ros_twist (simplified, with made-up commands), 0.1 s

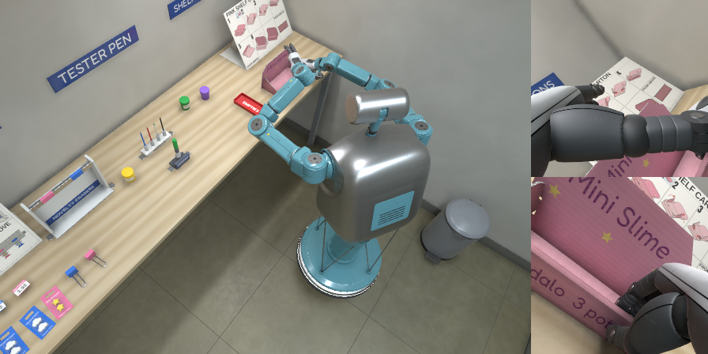R 770 -13 845, 19 17 -97, 88 41 24, 5, tips 15 48 122, 21 66 125, 4 68 125. L 694 80 993, 49 -12 -87, -87 4 -49, 96, tips 100 11 84, 29 -142 99, 4 -143 111. Base. Camera -481 756 2143, 48 -24 -84, -37 -93 5

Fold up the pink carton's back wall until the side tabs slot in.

right_twist: {linear: {x: 0.018, y: 0.007, z: -0.001}, angular: {x: 0.00, y: 0.00, z: 0.00}}
right_gripper: {position: 0.000}
right_thumb: {thumb_x: 0.000, thumb_y: 0.000, thumb_z: 0.000}
right_index: {index_x: 0.000, index_y: 0.000, index_z: 0.000}
right_middle: {middle_x: 0.000, middle_y: 0.000, middle_z: 0.000}
left_twist: {linear: {x: 0.000, y: 0.000, z: 0.000}, angular: {x: 0.00, y: 0.00, z: 0.00}}
left_gripper: {position: 0.096}
left_thumb: {thumb_x: 0.000, thumb_y: 0.000, thumb_z: 0.000}
left_index: {index_x: 0.000, index_y: 0.000, index_z: 0.000}
left_middle: {middle_x: 0.000, middle_y: 0.000, middle_z: 0.000}
cmd_vel: {linear: {x: 0.000, y: 0.000}, angular: {z: 0.00}}
